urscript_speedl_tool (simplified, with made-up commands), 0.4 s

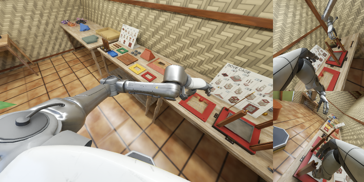R 755 461 96, 3 100 -2, -68 3 73, 44, tips 14 21 134, 25 81 135, 7 81 135, -11 94 131. L 328 407 300, 34 94 4, -93 34 -11, 104, tips 9 10 133, 25 -112 135, 6 -113 135, -11 -113 131. Base. Camera 734, 0 77 64, 100 0 0

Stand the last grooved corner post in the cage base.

right: speedl(in_tool([-0.001, 0.000, -0.038, 0.00, -0.01, -0.01]), a=5)
right: rq_move(147)
right: set_thumb([0.000, 0.000, 0.000])
right: set_index([0.000, 0.000, 0.000])
right: set_middle([0.000, 0.000, 0.000])
right: set_ring([0.000, -0.011, 0.000])
left: speedl(in_tool([0.000, 0.000, 0.000, 0.00, 0.00, 0.00]), a=5)
left: rq_move(0)
left: set_thumb([0.000, 0.000, 0.000])
left: set_index([0.000, 0.000, 0.000])
left: set_middle([0.000, 0.000, 0.000])
left: set_ring([0.000, 0.000, 0.000])
set_base([0.000, 0.000, 0.000])
